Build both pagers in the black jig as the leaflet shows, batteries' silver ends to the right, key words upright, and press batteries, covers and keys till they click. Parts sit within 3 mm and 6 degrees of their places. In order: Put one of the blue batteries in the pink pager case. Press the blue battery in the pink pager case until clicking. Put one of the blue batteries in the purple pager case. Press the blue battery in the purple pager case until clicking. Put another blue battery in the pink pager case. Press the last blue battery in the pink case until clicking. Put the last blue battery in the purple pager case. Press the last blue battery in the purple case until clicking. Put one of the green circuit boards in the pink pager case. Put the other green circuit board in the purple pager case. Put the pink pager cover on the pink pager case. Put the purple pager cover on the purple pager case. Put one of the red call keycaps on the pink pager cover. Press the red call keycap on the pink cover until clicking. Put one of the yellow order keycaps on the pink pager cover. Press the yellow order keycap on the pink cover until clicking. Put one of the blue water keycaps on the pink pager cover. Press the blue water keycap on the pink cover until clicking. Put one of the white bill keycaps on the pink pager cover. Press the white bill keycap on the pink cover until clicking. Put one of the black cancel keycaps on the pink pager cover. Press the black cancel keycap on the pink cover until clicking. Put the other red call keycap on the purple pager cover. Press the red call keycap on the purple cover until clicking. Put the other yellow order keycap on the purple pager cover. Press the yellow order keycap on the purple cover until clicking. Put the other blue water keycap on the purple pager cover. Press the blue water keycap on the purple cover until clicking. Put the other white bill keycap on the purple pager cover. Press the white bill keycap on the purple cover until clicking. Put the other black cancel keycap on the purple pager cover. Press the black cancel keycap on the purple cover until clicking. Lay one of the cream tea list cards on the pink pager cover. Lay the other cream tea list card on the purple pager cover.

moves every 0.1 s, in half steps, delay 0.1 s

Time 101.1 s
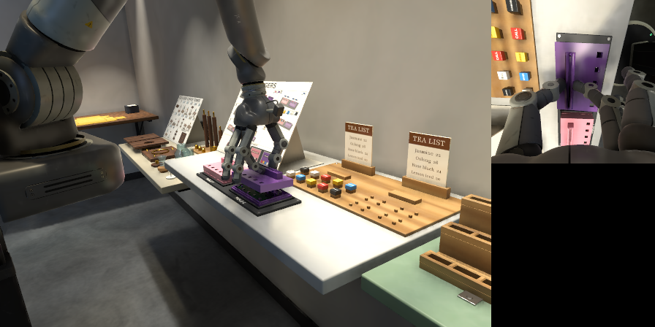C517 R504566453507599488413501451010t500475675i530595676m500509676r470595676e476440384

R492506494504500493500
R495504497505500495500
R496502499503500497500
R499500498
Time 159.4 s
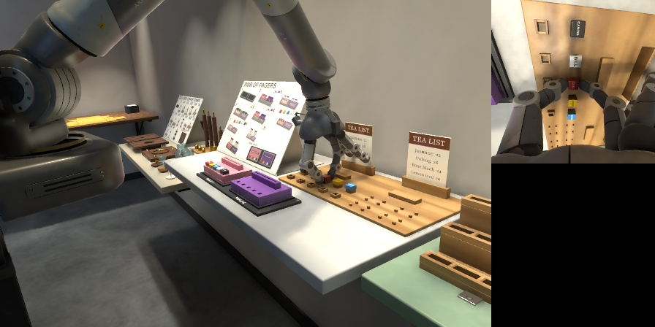C517 R545577463511599506587488549018t500479676i530625657m500520679r470621660e484448402

Rt500502499m500495498r500503497
Rt500504498i500496503m500491496r500501499
Rt500506497i500493506m500486495r500496503
Ri500493506m500488496r500493505
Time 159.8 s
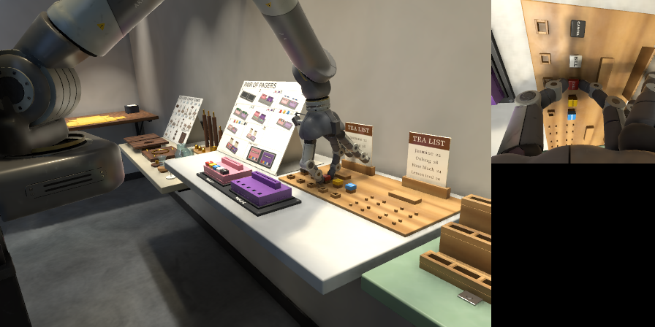C517 R545577463511599506587488549016t500480676i530623659m500519678r470620661e484448402

R499490498t500507497i500492506m500488496r500492506
R498470499i500492506r500495503
R485454498i500492506r500499501
R466450497i500492505
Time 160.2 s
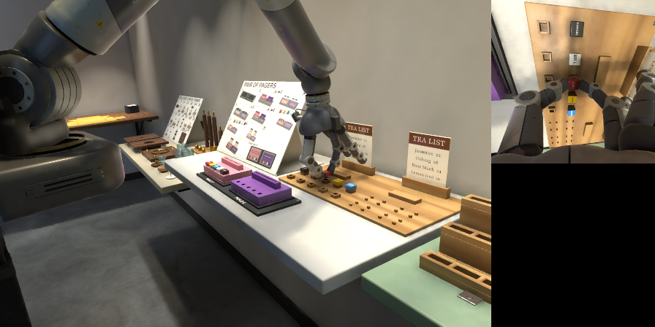C517 R544573463511599506587488549015t500480676i530613666m500518678r470607671e482447402

R447456496i500492505r500502498
R429464493i500492505
R417470493i500492505
R410474490
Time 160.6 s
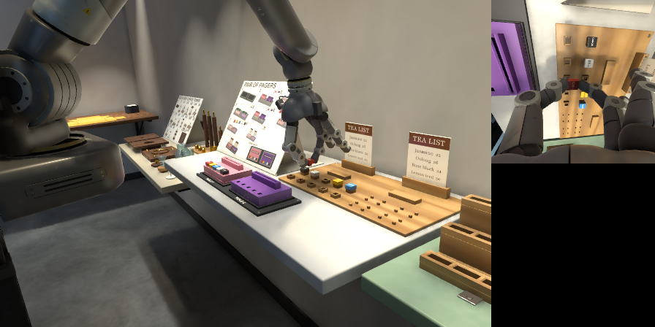C517 R531564462511599506586487549015t500480676i530604672m500518678r470604673e473436400

R406478489e443454489
R404480492e441458490
R404482490
R402486491
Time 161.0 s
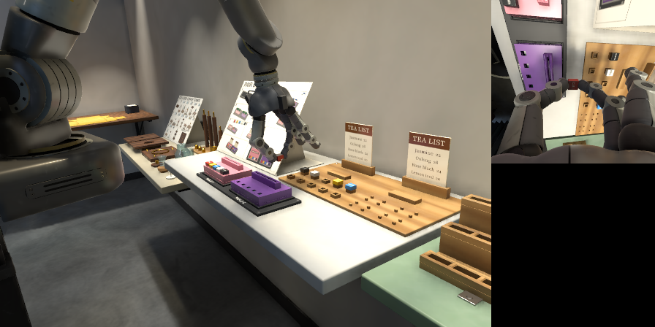C517 R511559460511599506586487549015t500480676i530600675m500518678r470602674e460425398

R404494492
R408508491
R427528492
R457546496
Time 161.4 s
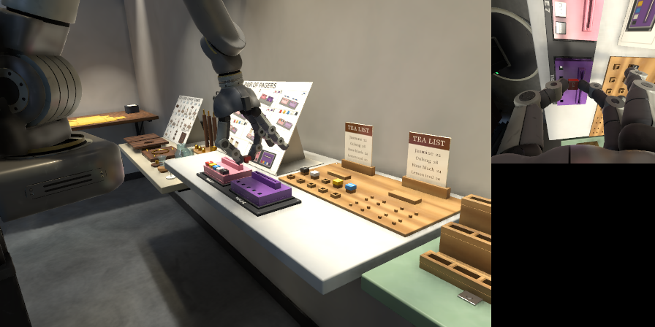C517 R490559458511599506586487549015t500480676i530599675m500518678r470602674e445418399

R481550499
R494540500
R498524501
R500510500
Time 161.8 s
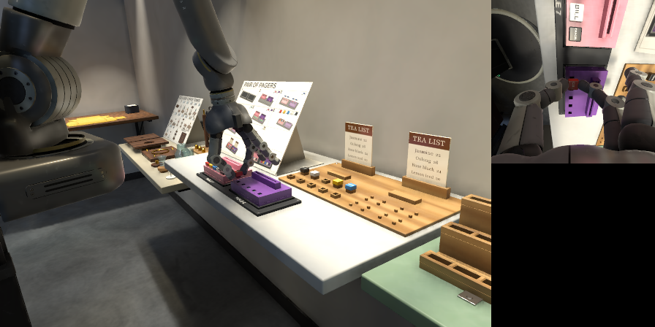C517 R486569457510599506587488549015t500480676i530599675m500518678r470602674e449420403

hold
hold
hold
R501504502
R501510502498502501500
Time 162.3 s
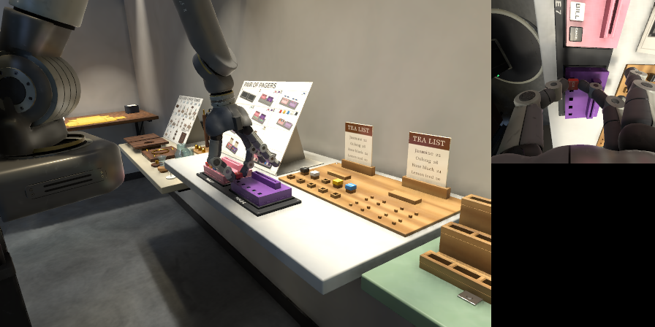C517 R486569457511599506587488549015t500480676i530599675m500518678r470602674e450420403

R500512500
R502508499500500500500
R500504500
R500502500
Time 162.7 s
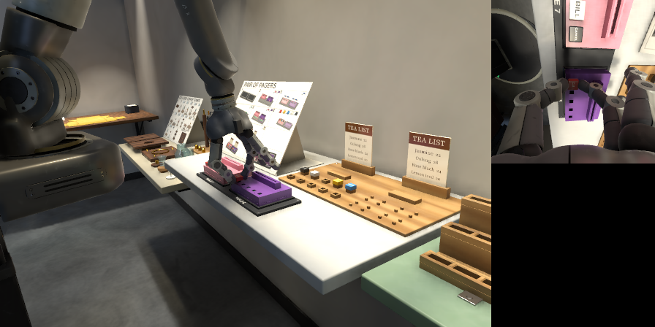C517 R486571457510599506587488548015t500480676i530599675m500518678r470602674e452421405

R500502500
hold
hold
Rt500506498m500491497r500505497
Rt500502499m500497499r500502499
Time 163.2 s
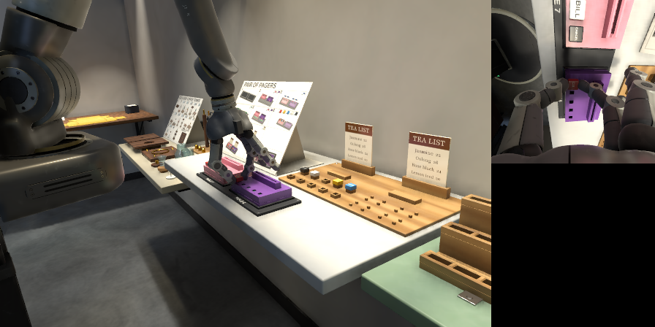C517 R486572457510599506587488548015t500480676i530599675m500518678r470602674e452421405

Rt500499500m500501500r500501500
Rt500498500m500502500
Rt500497500m500503500
Rt500495500m500504500r500499501
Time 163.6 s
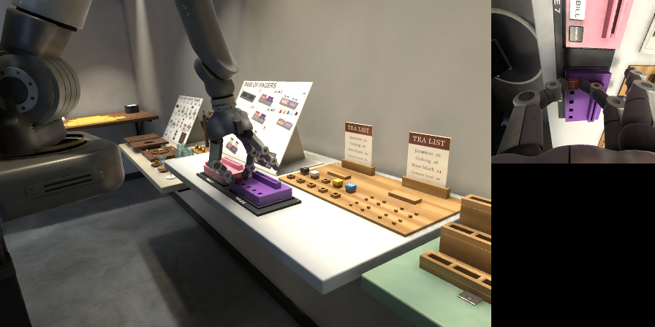C517 R486572457510599506587488548019t500478676i530599675m500520678r470602674e452421405

Rt500494500i500512492m500505500r500511493
Ri500515491r500512492
Ri500516490r500517488
Rt500499500i500514489
